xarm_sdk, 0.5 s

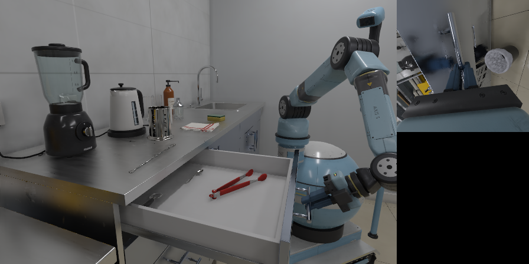R 600 557 35, 58 -59 -57, -40 40 -82, 12. Camera 1121 1034 407, -34 -91 -23, -93 36 -2
arm.set_servo_cartesian([600.4, 556.6, 35.2, -124.7, -0.3, -135.4])
arm.set_gripper_position(106)

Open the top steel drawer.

arm.set_servo_cartesian([578.3, 576.3, 33.9, -125.0, 0.0, -134.9])
arm.set_gripper_position(0)
